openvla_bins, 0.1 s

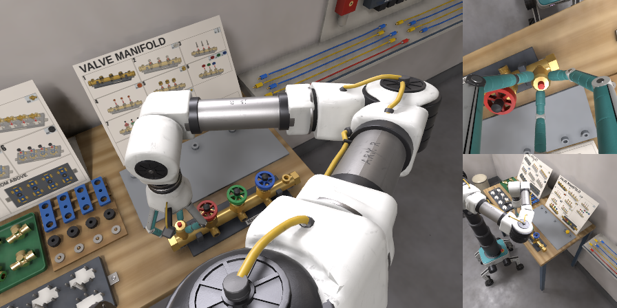R -113 162 715, 1 58 82, -92 -31 23, 25, tips 0 -17 199, 16 11 199, -17 11 199. Base. Camera 769, -3 -59 -81

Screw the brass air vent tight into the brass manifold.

127 129 128 129 152 161 15 128 128 128 128 128 128 128 128 128 128 128 128
